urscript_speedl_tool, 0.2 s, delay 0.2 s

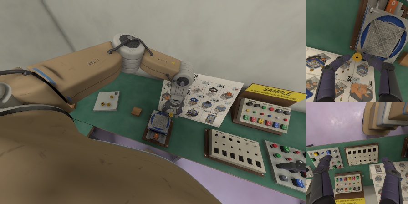R 439 339 -19, 0 100 0, -88 0 47, 126, tips 0 -74 146, 0 74 147. L 108 550 292, 0 100 0, -100 0 0, 33, tips 0 25 146, 0 -24 146. Base. Head 28 55. Camera 650, 0 82 57, 100 0 0

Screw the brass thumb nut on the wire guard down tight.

speedl(in_tool([0.000, 0.000, 0.000, 0.00, 0.00, 0.00]), a=5) # right
rq_move(0) # right
set_thumb([0.000, 0.000, 0.000]) # right
set_index([0.000, 0.000, 0.000]) # right
speedl(in_tool([0.003, -0.003, 0.001, 0.00, -0.03, -2.06]), a=5) # left
rq_move(210) # left
set_thumb([0.000, -0.006, 0.000]) # left
set_index([0.000, 0.000, 0.000]) # left
set_base([0.000, 0.000, 0.00])
set_head([0.00, 0.00])
